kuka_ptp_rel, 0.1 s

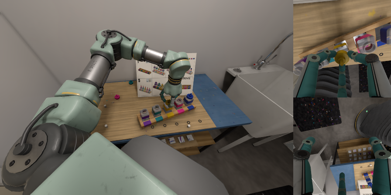R joints -7 112 22 118 -101 113 87, 334 -421 278, 0 0 -100, 0 100 0, 142, tips 0 -82 147, 71 41 147, -71 41 147. L joints 103 31 -107 107 -109 93 17, 472 128 123, 0 0 -100, 88 -48 0, 31, tips 0 24 145, 21 -13 145, -20 -11 146. Torso joints 344. Base. Head 32 47. Camera 92 41 558, 57 37 -73, 54 -84 0

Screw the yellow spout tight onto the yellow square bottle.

L: PTP_REL {A1 0.36, A2 -0.18, A3 -0.68, A4 -0.06, A5 0.56, A6 -0.85, A7 -9.29}
L: GRIP(16.1)
L: SET_thumb({thumb_x 0.0, thumb_y -2.8, thumb_z -0.9})
L: SET_index({index_x -1.8, index_y 2.1, index_z -1.9})
L: SET_middle({middle_x 2.0, middle_y 1.9, middle_z -1.9})
